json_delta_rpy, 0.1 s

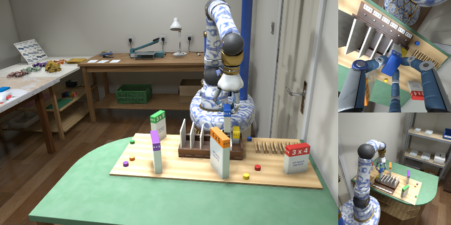R 443 69 184, -12 -2 -99, 0 100 -2, 29, tips 0 -26 147, 18 13 145, -16 12 145. Base. Camera 1473 51 596, -91 -19 -38, -18 98 -5

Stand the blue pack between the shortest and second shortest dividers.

{"arm": {"position": {"x": 0.0, "y": -1.3, "z": -5.6}, "rotation": {"roll": -0.7, "pitch": 0.0, "yaw": 0.1}, "grip": 0.10}}
